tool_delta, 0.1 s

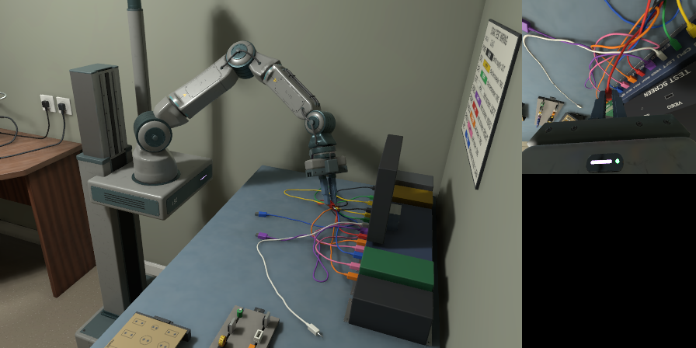R 216 559 1025, 15 88 -45, 95 0 32, 11. Base. Camera 710, 1 43 90, 100 -3 0

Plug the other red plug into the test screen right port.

R486504494483500472489 B500500500
